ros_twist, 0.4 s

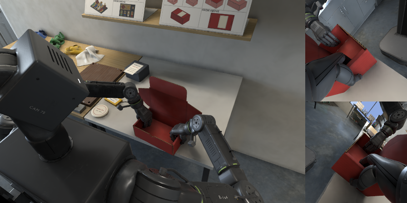R 459 -106 32, 0 2 -100, 12 99 2, 21, tips 12 25 103, 17 58 105, 3 59 105, -10 59 102, -23 56 92. L 485 96 23, 4 20 -98, 17 96 21, 4, tips 14 -32 103, 18 -48 104, 3 -48 104, -10 -47 102, -23 -45 92. Base. Camera -62 -314 817, 62 38 -69, 46 -89 -8

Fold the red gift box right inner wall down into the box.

right_twist: {linear: {x: -0.001, y: -0.009, z: -0.005}, angular: {x: 0.24, y: -0.03, z: 0.01}}
right_gripper: {position: 0.002}
right_thumb: {thumb_x: 0.000, thumb_y: 0.005, thumb_z: -0.003}
right_index: {index_x: 0.001, index_y: -0.011, index_z: -0.005}
right_middle: {middle_x: 0.000, middle_y: -0.004, middle_z: -0.001}
right_ring: {ring_x: 0.000, ring_y: -0.006, ring_z: -0.002}
right_little: {little_x: -0.001, little_y: -0.002, little_z: 0.000}
left_twist: {linear: {x: 0.000, y: 0.000, z: 0.000}, angular: {x: 0.00, y: 0.00, z: 0.00}}
left_gripper: {position: 0.000}
left_thumb: {thumb_x: 0.000, thumb_y: 0.000, thumb_z: 0.000}
left_index: {index_x: 0.000, index_y: 0.000, index_z: 0.000}
left_middle: {middle_x: 0.000, middle_y: 0.000, middle_z: 0.000}
left_ring: {ring_x: 0.000, ring_y: 0.000, ring_z: 0.000}
left_little: {little_x: 0.000, little_y: 0.000, little_z: 0.000}
cmd_vel: {linear: {x: 0.000, y: 0.000}, angular: {z: 0.000}}
